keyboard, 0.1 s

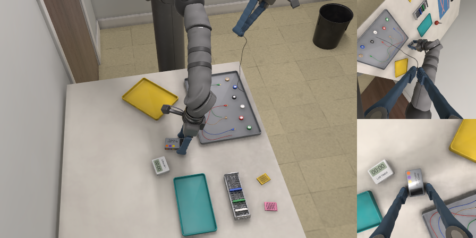R -22 1042 686, -24 97 2, 5 0 100, 55. L 167 707 884, -58 69 -44, -44 -72 -54, 2. Camera 1061, -3 80 61, 100 3 0

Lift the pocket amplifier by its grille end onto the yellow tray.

R> x30 L> x2
